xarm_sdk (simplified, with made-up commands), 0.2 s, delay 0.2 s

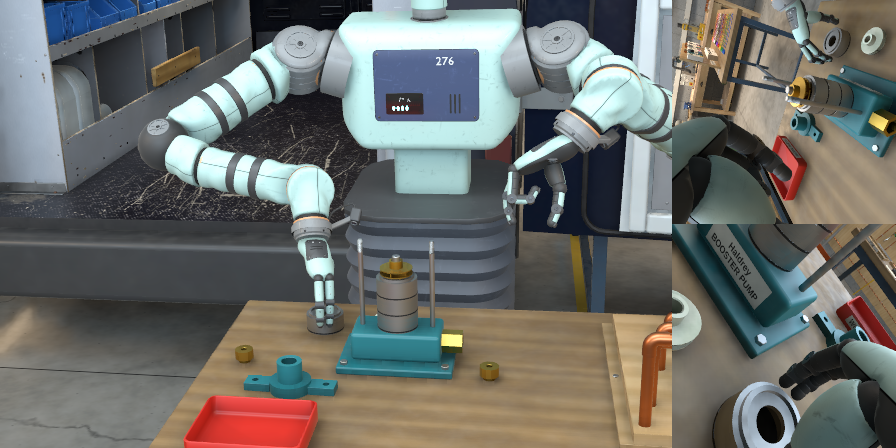R 404 -134 30, 0 -1 -100, 97 26 0, 70, tips 13 -2 105, 18 81 106, 3 80 105. L 533 190 237, 42 -3 -91, 8 100 0, 26, tips 13 -13 104, 13 -65 105, 5 -37 62. Base. Camera 1831 192 673, -93 -19 -32, -19 98 -4
right.set_servo_cartesian([404.3, -134.0, 30.5, 179.9, 0.4, 105.1])
right.set_gripper_position(743)
right.move_thumb(12.8, -2.4, 104.6)
right.move_index(17.7, 80.7, 105.5)
right.move_middle(3.0, 80.5, 105.0)
left.set_servo_cartesian([533.0, 190.2, 236.7, 179.9, 25.1, 175.3])
left.set_gripper_position(273)
left.move_thumb(12.7, -12.5, 104.4)
left.move_index(13.1, -65.5, 105.1)
left.move_middle(5.3, -36.5, 62.3)
base.move(0.0, 0.0, 0.0)

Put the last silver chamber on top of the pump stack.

right.set_servo_cartesian([404.7, -133.6, 22.7, 179.9, 0.4, 105.2])
right.set_gripper_position(741)
right.move_thumb(12.9, -2.9, 104.6)
right.move_index(17.5, 80.1, 105.2)
right.move_middle(3.1, 80.7, 105.9)
left.set_servo_cartesian([533.1, 190.3, 236.7, 179.9, 25.1, 175.3])
left.set_gripper_position(272)
left.move_thumb(12.8, -12.2, 104.4)
left.move_index(13.2, -65.3, 105.1)
left.move_middle(5.0, -36.5, 62.6)
base.move(0.2, 0.1, 0.0)
